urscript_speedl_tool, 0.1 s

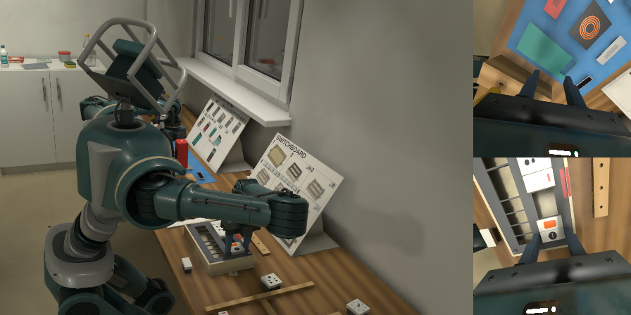R 66 753 1111, -5 99 13, 91 0 41, 48. L -204 697 1635, 0 100 0, 66 0 75, 48. Base. Camera 814, 3 38 92, 100 -9 0

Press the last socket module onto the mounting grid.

speedl(in_tool([0.000, 0.006, -0.059, 0.01, 0.00, -0.09]), a=5) # right
rq_move(144) # right
speedl(in_tool([0.000, 0.000, 0.000, 0.00, 0.00, 0.00]), a=5) # left
rq_move(144) # left
set_base([0.000, 0.000, 0.00])
